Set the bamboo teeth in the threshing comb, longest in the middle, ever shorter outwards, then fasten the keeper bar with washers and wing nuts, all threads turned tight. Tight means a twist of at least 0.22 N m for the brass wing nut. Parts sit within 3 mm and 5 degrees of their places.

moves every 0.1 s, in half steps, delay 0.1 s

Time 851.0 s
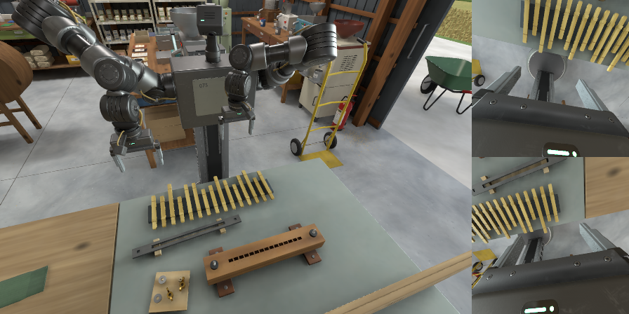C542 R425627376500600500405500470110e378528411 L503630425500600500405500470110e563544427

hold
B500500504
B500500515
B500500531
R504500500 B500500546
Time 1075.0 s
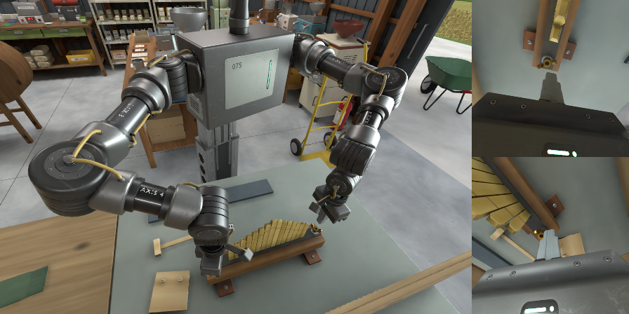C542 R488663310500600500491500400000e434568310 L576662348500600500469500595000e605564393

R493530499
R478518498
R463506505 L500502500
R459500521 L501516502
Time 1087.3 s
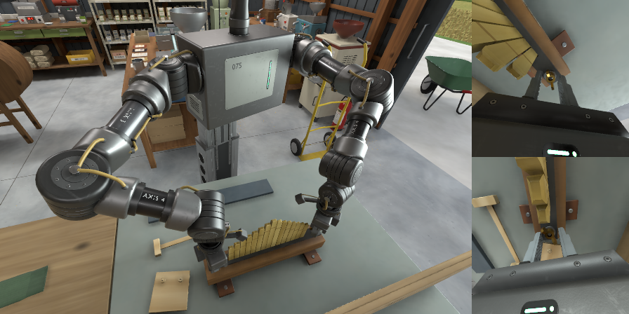C542 R486670316500600500543500410032e432573311 L572670344500600500553500585032e595564389

R494458502e491470499 L504458505
R485432506e475452502 L511432515
R464414513500500500540e457438507 L525414533500500500540
R439410521500500500540 L538410554501502502540
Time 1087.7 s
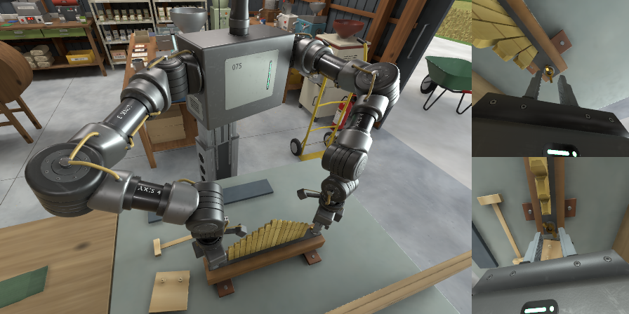C542 R485662316500600500543500410032e430567311 L573662345500600500553500585032e598558390

R424418525500500500540e423428528 L547418565501500502540
R422426526500500500540e423436534 L547424565500500500537
R438438522501500502531 L539438553
R457458516501500502500 L529458538
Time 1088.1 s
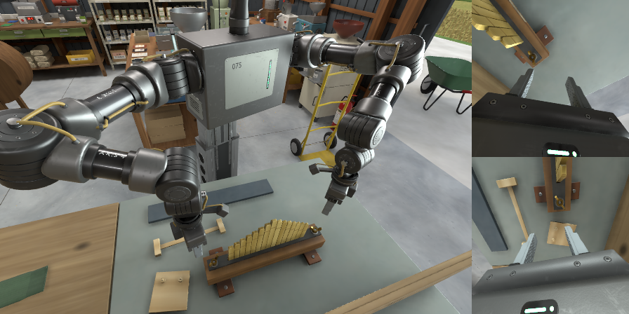C542 R472645320501600499543499410063e416554316 L581646356500600499554501584072e611544400

R475478508e473486513 L515478520
Re492490506 L508492508
R497498499
hold
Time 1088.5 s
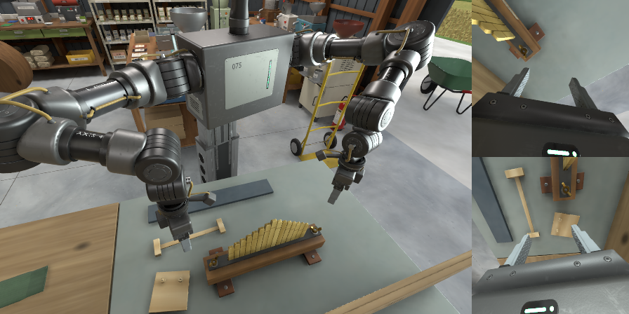C542 R466640323500600499543499410080e409551319 L585640361500600499554500584080e616539405

L500500500
hold
hold
hold
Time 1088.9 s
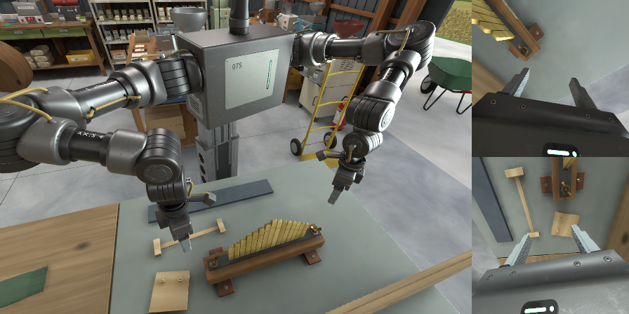C542 R466640323500600500543500410080e409551319 L585640361500600500554500584080e616539404

hold
hold
hold
hold
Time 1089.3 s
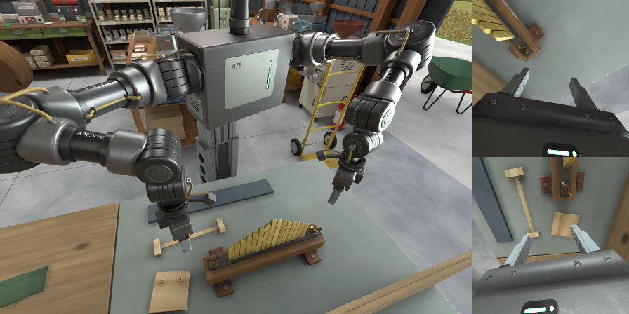C542 R466640323500600500543500410080e409551319 L585640361500600500554500584080e616539404

hold
hold
hold
hold
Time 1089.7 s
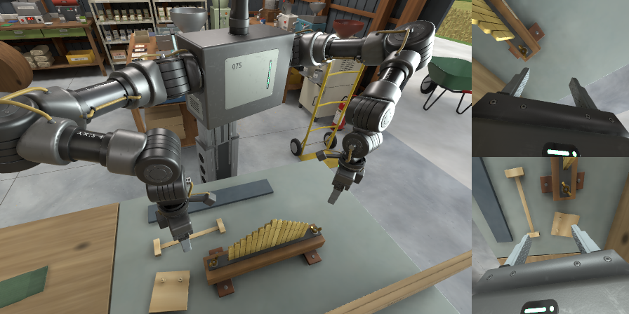C542 R466640323500600500543500410080e409551319 L585640361500600500554500584080e616539404

done
